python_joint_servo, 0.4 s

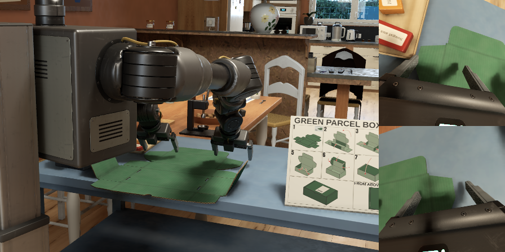R joints 86 3 -120 50 -30 -7 -53, 787 -57 840, 60 23 -77, 30 -95 -4, 110. L joints 92 14 -125 79 -50 -31 -6, 709 200 836, 62 16 -77, 30 -95 4, 110. Torso joints 711. Base. Camera -698 -875 1314, 81 55 -22, 56 -83 2
right.servo_j([1.495, 0.054, -2.088, 0.866, -0.522, -0.114, -0.919])
right.gripper.move(0.110)
left.servo_j([1.610, 0.249, -2.174, 1.378, -0.876, -0.543, -0.113])
left.gripper.move(0.110)
torso.move(0.711)
base.move(0.000, 0.000, 0.000)

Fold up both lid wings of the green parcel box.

right.servo_j([1.496, 0.054, -2.088, 0.867, -0.523, -0.115, -0.919])
left.servo_j([1.603, 0.244, -2.178, 1.368, -0.869, -0.543, -0.122])
base.move(0.000, 0.000, 0.001)
